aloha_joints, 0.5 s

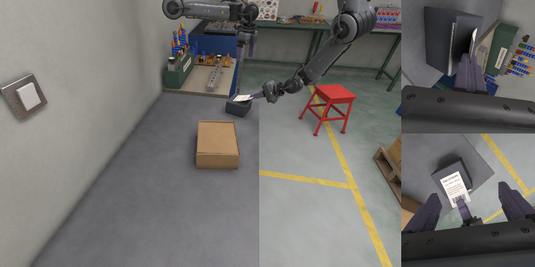R joints 20 19 -138 119 14 -92 34, -111 -69 285, 0 -1 -100, -100 7 0, 94. L joints -4 27 -115 60 40 21 -70, -55 44 116, 17 -85 -50, 10 -49 87, 0. Torso joints 768. Base. Camera 892 526 671, -58 -53 -62, -67 74 0
[-0.077, 0.472, -2.000, 1.043, 0.699, 0.372, -1.221, 0.00, 0.348, 0.332, -2.410, 2.074, 0.249, -1.599, 0.598, 1.00, 0.768, 0.000, 0.000, 0.000]

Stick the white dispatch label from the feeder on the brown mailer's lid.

[0.002, 0.603, -2.098, 1.329, 0.728, 0.255, -1.299, 0.00, 0.349, 0.333, -2.411, 2.078, 0.249, -1.602, 0.599, 1.00, 0.767, 0.000, 0.000, 0.000]
